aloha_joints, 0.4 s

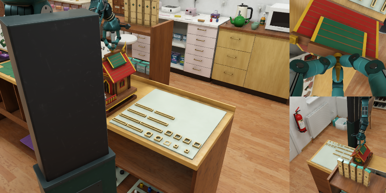R joints 49 53 73 -20 -91 -153, 435 -467 1185, 1 1 -100, -13 99 1, 7, tips 0 -12 151, 11 6 152, -10 6 151. Torso joints 834. Base. Camera -718 183 1627, 69 -53 -50, -60 -80 2
[0.862, 0.927, 1.268, -0.344, -1.587, -2.675, 0.05, 0.000, -0.012, 0.151, 0.011, 0.006, 0.152, -0.010, 0.006, 0.151, 0.834, 0.000, 0.000, 0.000]

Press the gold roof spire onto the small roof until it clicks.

[0.863, 0.915, 1.242, -0.343, -1.555, -2.664, 0.09, 0.000, 0.009, 0.139, -0.015, -0.011, 0.132, 0.015, -0.010, 0.132, 0.833, 0.000, 0.000, 0.000]
